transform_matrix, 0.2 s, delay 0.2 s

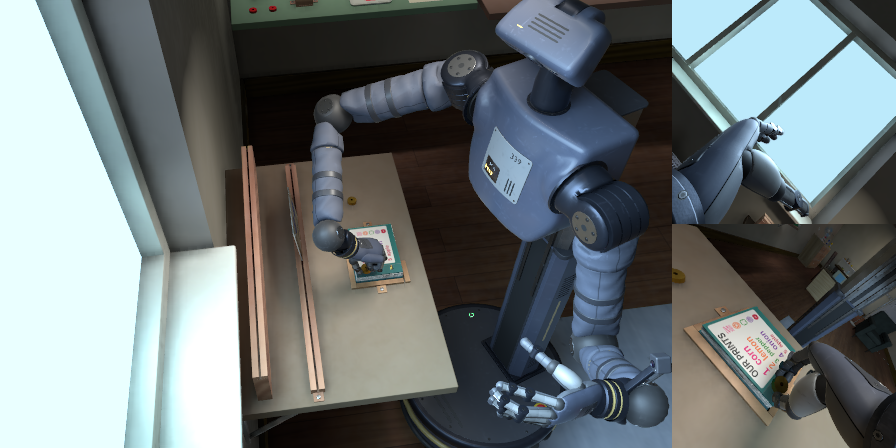R 369 -155 46, 0 1 -100, -100 2 0, 19, tips 14 30 124, 24 64 126, 6 64 125, -10 40 64, -21 39 58. L 392 380 443, 48 -87 13, -83 -50 -26, 96, tips 15 12 123, 21 -106 124, 4 -106 125, -13 -107 122, -28 -104 102. Camera 826 687 1313, -27 -60 -75, -90 43 -2
right matrix: -0.020 -1.000 -0.003 0.369 -1.000 0.020 0.006 -0.155 -0.006 0.003 -1.000 0.046; gripper: 0.019; thumb: 0.014 0.030 0.124; index: 0.024 0.064 0.126; middle: 0.006 0.064 0.125; ring: -0.010 0.040 0.064; little: -0.021 0.039 0.058
left matrix: -0.288 -0.827 0.482 0.392 -0.021 -0.498 -0.867 0.380 0.957 -0.260 0.126 0.443; gripper: 0.096; thumb: 0.015 0.012 0.123; index: 0.021 -0.106 0.124; middle: 0.004 -0.106 0.125; ring: -0.013 -0.107 0.122; little: -0.028 -0.104 0.102

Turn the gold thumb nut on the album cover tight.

right matrix: -0.742 -0.671 0.005 0.369 -0.671 0.742 0.008 -0.155 -0.009 0.003 -1.000 0.045; gripper: 0.004; thumb: 0.017 0.045 0.119; index: 0.023 0.056 0.123; middle: 0.006 0.058 0.123; ring: -0.010 0.040 0.060; little: -0.020 0.039 0.055
left matrix: -0.289 -0.827 0.482 0.392 -0.021 -0.498 -0.867 0.380 0.957 -0.260 0.127 0.444
